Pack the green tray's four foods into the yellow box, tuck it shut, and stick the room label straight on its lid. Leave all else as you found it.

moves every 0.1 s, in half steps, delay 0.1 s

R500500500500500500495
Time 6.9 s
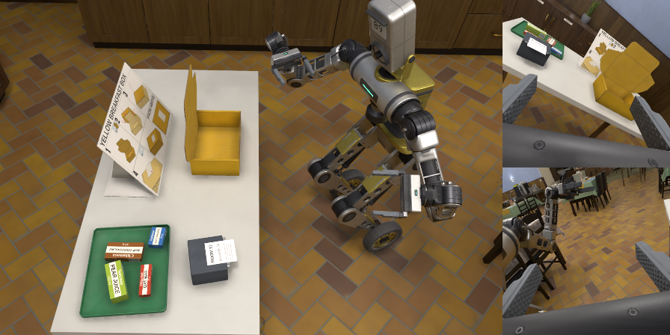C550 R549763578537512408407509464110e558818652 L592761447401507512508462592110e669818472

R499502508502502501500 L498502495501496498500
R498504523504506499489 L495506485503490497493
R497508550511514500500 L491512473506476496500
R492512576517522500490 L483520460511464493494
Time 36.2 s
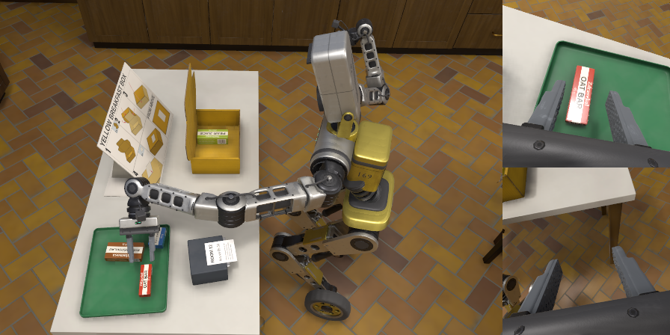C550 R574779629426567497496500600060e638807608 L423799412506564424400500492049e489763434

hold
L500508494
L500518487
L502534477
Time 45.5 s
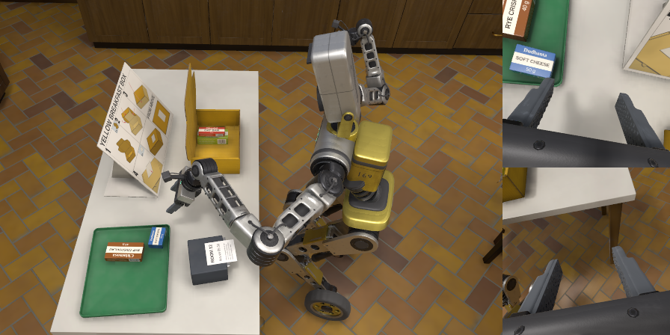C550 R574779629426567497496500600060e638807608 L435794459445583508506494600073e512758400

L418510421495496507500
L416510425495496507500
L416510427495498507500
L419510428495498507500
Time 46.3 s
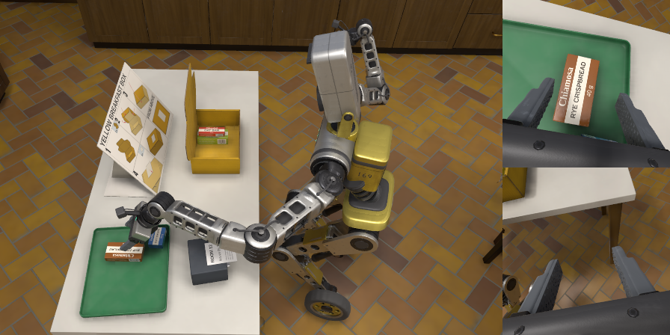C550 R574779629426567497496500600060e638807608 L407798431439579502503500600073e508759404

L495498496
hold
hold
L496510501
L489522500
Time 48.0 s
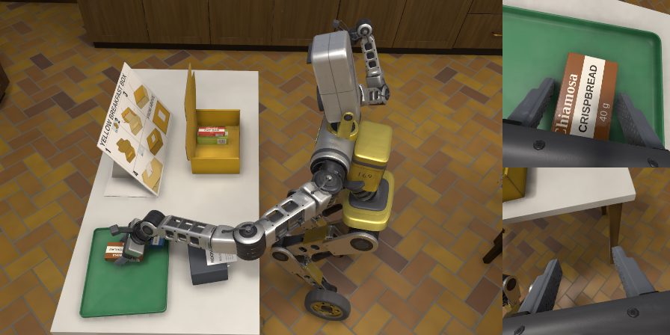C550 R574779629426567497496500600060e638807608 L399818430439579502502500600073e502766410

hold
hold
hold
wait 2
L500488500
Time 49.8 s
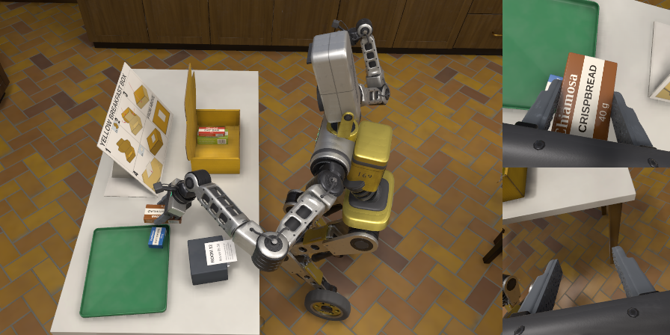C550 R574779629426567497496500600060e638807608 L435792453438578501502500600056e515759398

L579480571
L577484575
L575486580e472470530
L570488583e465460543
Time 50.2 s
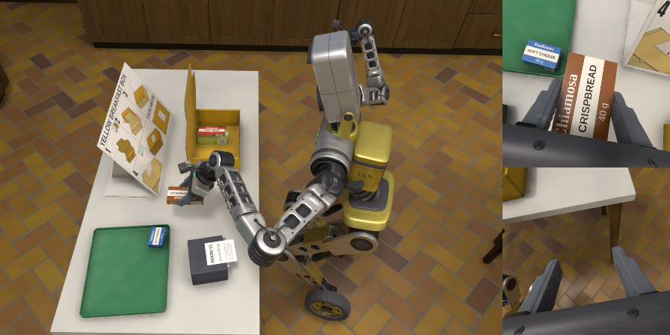C550 R574779629426567497496500600060e638807608 L449789467438578501502500600056e513757400

L567490586
L562494588501500498500
L556496592
L548498596
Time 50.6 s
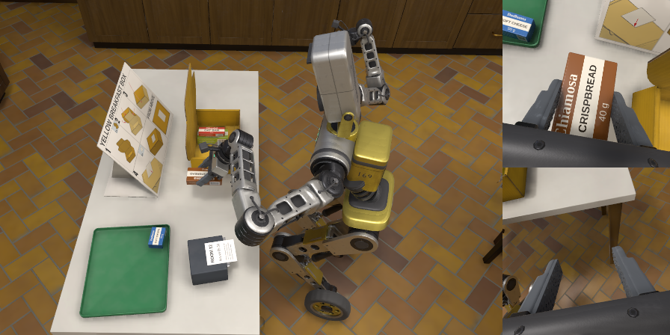C550 R574779629426567497496500600060e638807608 L464786487438579501502500600056e502747415

L543502600e456460603
L531506603e463466610
L522508604500498500500e468476612
L511514604e475490612
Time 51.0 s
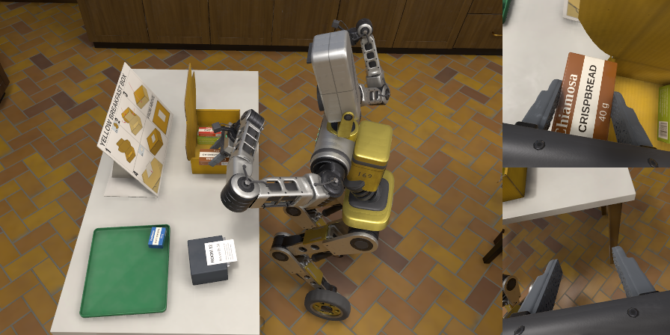C550 R574779629426567497496500600060e638807608 L472788509438579500501501600056e493740438

L499516604e482498608
L486520599e488506598
L479522588e494512583
L477518564
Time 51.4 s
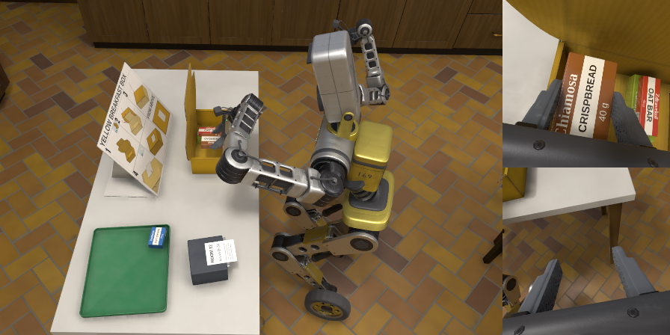C550 R574779629426567497496500600060e638807608 L470791528439579500501501600056e491740455

L482510538
L488504517
hold
hold
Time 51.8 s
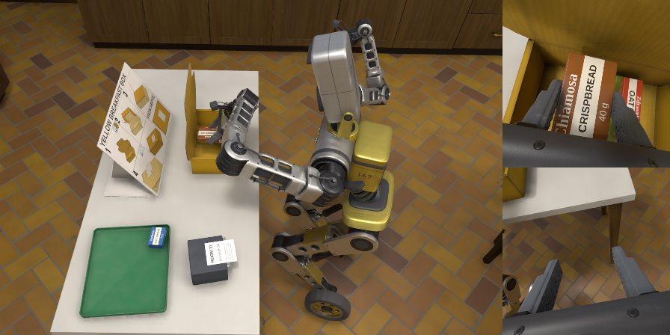C550 R574779629426567497496500600060e638807608 L467793535438579500501501600056e490742464

L501500498
L500502500
L498510499
L496524499
L494546500
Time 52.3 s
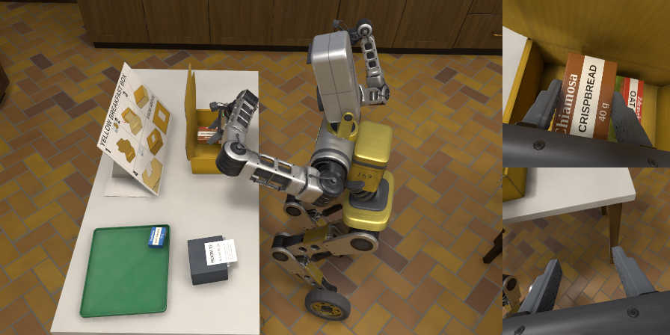C550 R574779629426567497496500600060e638807608 L467796535438579500501501600056e490743464

L489566500
L489576500502500501500
L490574498
L494562500
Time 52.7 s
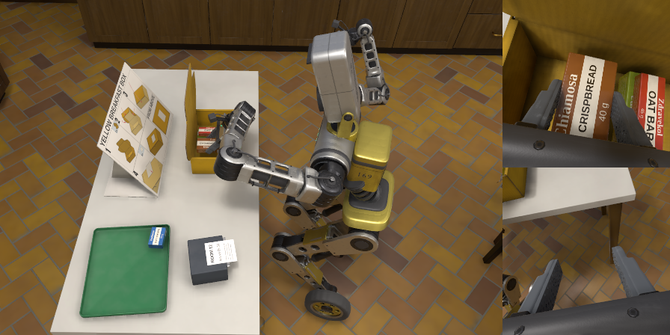C550 R574779629426567497496500600060e638807608 L465809535438579501501500600056e488749465

L497546501
L500528500
L501516498501500498511
hold
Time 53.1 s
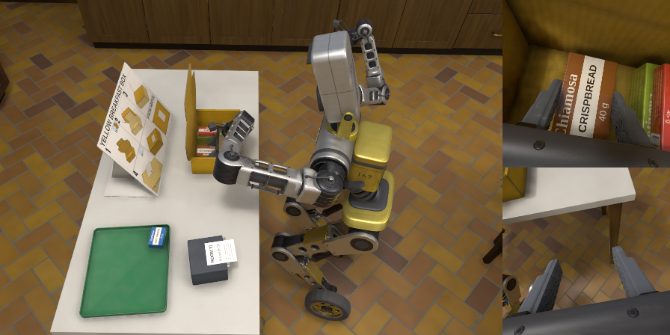C550 R574779629426567497496500600060e638807608 L464817535438579501501500600056e487755466

hold
hold
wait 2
L500486500e503486503
L502468501
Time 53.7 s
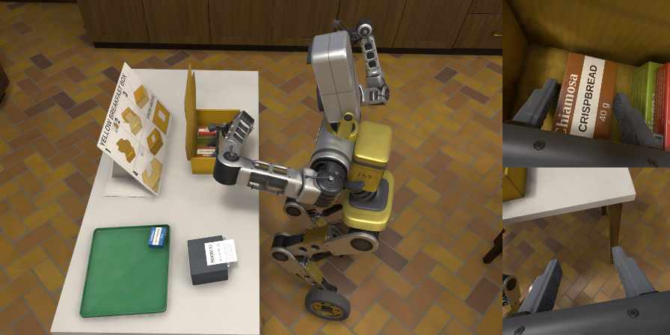C550 R574779629426567497496500600060e638807608 L464818535439579501501499600067e487755466

L508438501
L510416497500498500500
L511406481504492499500
L511414457511486500500
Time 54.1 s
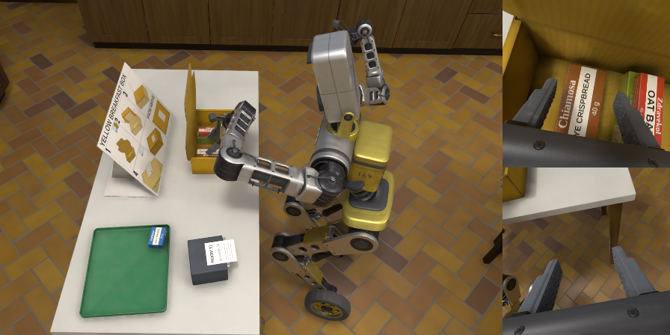C550 R574779629426567497496500600060e638807608 L466803534439579501500499600067e488748464

L507436426519478500500
L503460403524472498497e511486398
L499478391525468496500
L496484388521464495500
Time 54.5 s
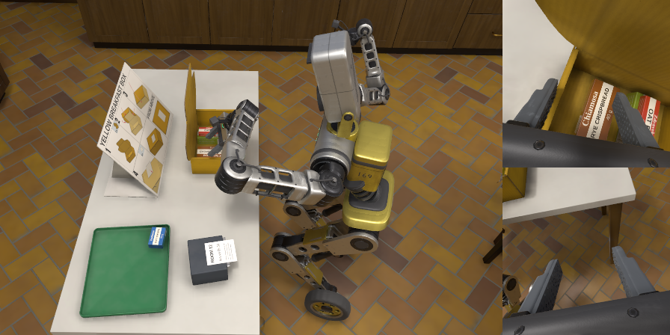C550 R574779629426567497496500600060e638807608 L467791518439579502483484597064e490742448

L489492388517462493500
L483496388516460491500
L476500385512458490500e536518413
L470504387508456490500
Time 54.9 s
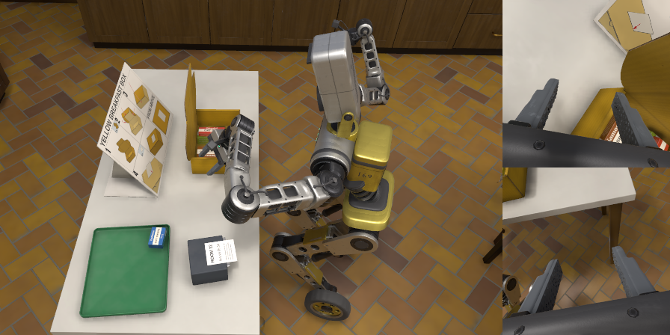C550 R574779629426567497496500600060e638807608 L465789494443582496456473586064e495746426

L463506391502454488500
L455510395495452485500
L448514403486452486500
L440516413479452488500
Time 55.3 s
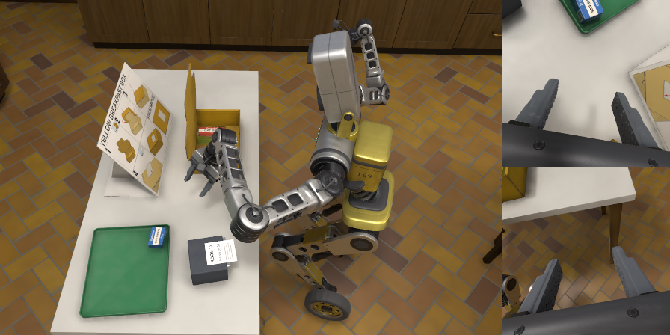C550 R574779629426567497496500600060e638807608 L456791471455587479428479566064e501750414

L435516428474452491500e475494540
L434516442469454493500e469478561
L433514457465456498500e464472583
L431510467462460499500e462478599
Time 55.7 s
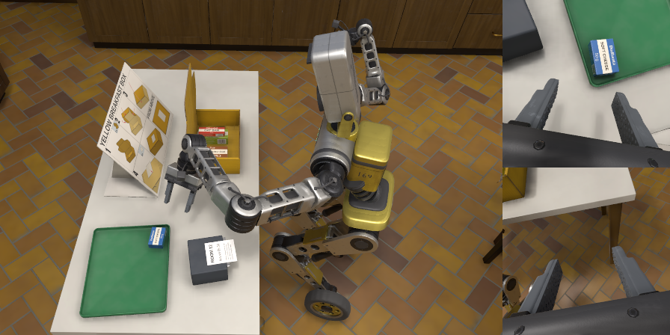C550 R574779629426567497496500600060e638807608 L441795455476581446407496536064e495747425

L435508474463462502500e463496603
L444506480468464506500
L460504486477472505500
L477502492486484503500
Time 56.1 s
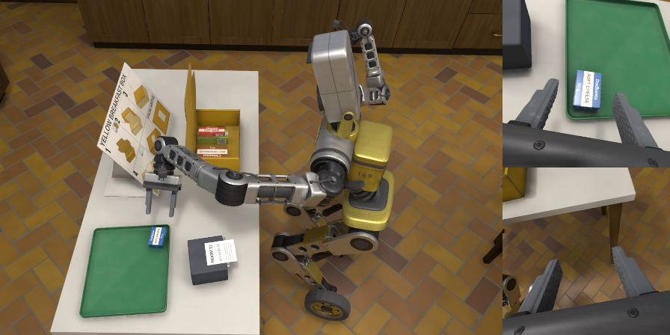C550 R574779629426567497496500600060e638807608 L430796450491567427401501512064e489748441

L491500497492492504500
hold
hold
L499500502500502500500
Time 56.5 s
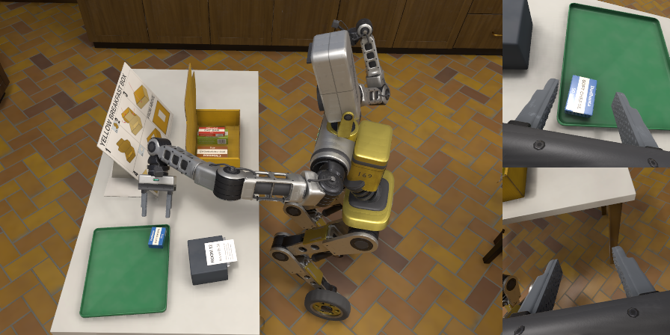C550 R574779629426567497496500600060e638807608 L429796449495564423400500507064e488750447

L498500499
L498508495
L498518487500500500497
L498534476500502500500
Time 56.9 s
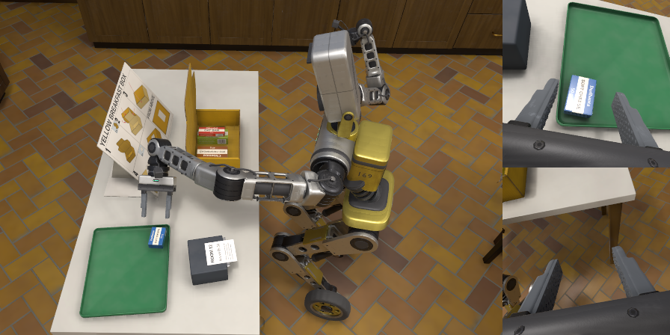C550 R574779629426567497496500600060e638807608 L428797449494564423400500507063e488751447

L496548469
L495554473503502499500
L497552478
L499544485
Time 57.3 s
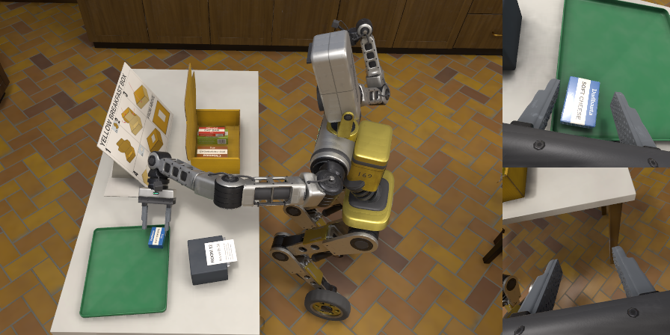C550 R574779629426567497496500600060e638807608 L428807443494565424400500508061e487754443

L499538491
L499526496
L499516496
L499508497
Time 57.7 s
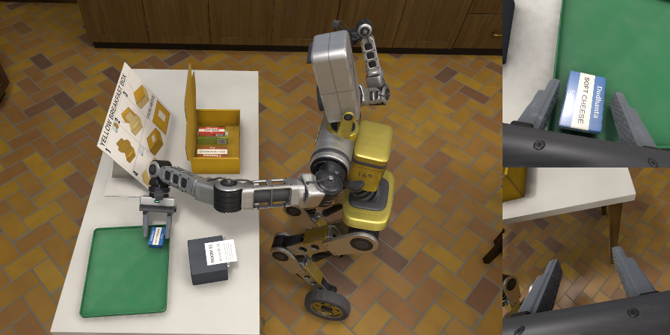C550 R574779629426567497496500600060e638807608 L427814441494565424400500509061e487759442

hold
hold
L502500501500500500471
hold
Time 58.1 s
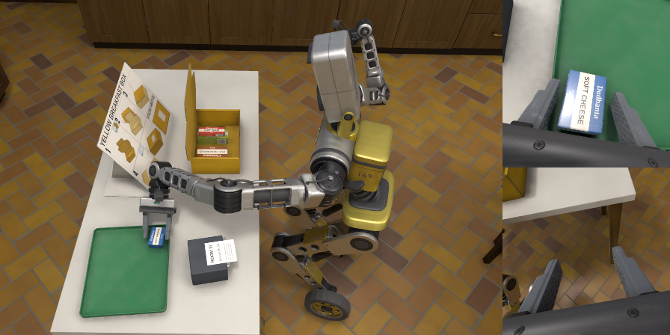C550 R574779629426567497496500600060e638807608 L427815441494565424400500509045e487759442

hold
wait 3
L500488500
L500472500
L506446502500506500500
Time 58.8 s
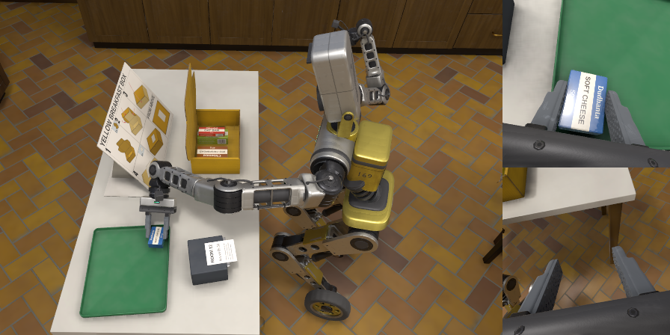C550 R574779629426567497496500600060e638807608 L428812441494565424400500508045e487758441

L515428505504512501500
L536426519510526502500
L555438535515538499500
L569450550517546500500e545456429
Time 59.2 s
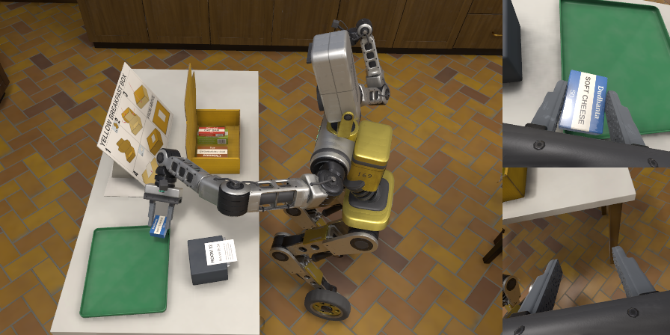C550 R574779629426567497496500600060e638807608 L433799444482568429403498523045e491750434

L574460561518548502500
L574468573516548504500
L568474584513548505500
L560480592511548506500
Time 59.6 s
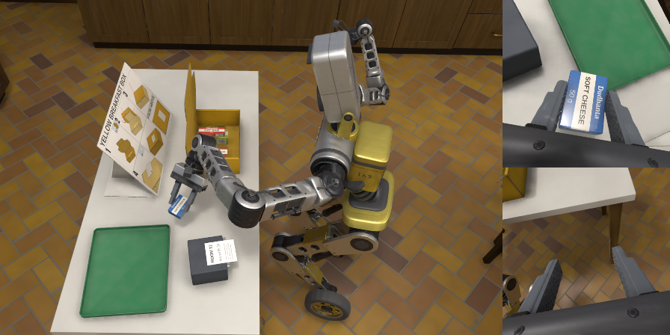C550 R574779629426567497496500600060e638807608 L448791457458575448417492555045e499743421

L556484599508548507500
L547488604504548508500e494476530
L542492609501546509500e488472547
L534498612497544508500e482476562
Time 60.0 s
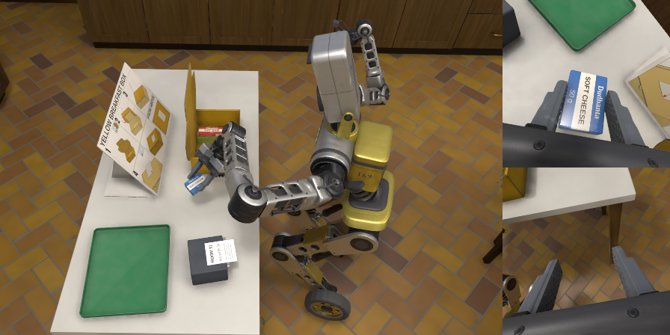C550 R574779629426567497496500600060e638807608 L460787481437573471445484582045e499738425

L529502615495544509500e479482571
L523504614493542508500e480486580
L516504614491540507500e482488585
L510506614487538506500e485492590
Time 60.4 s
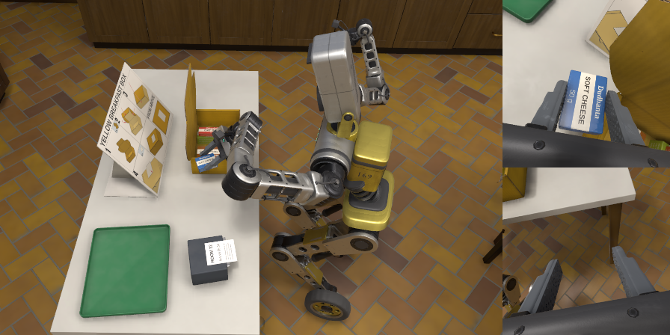C550 R574779629426567497496500600060e638807608 L465788502428568487469486594045e496735437

L508508613485536505500e490496592
L503508610486532503500e495500590
L502508601486526503500e500502583
L503506575490518503500
